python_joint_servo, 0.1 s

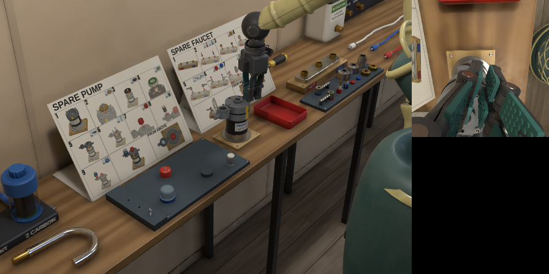R joints 167 23 0 113 -27 -55 133, 626 -364 1017, 0 0 -100, -84 55 0, 8. Torso joints 485. Camera 28 1120 1910, 38 -74 -55, -89 -46 0
arm.servo_j([2.914, 0.395, -0.006, 1.976, -0.466, -0.967, 2.327])
arm.gripper.move(0.008)
torso.move(0.485)

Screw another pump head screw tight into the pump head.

arm.servo_j([2.914, 0.339, -0.042, 1.984, -0.398, -0.945, 2.476])
arm.gripper.move(0.000)
torso.move(0.484)
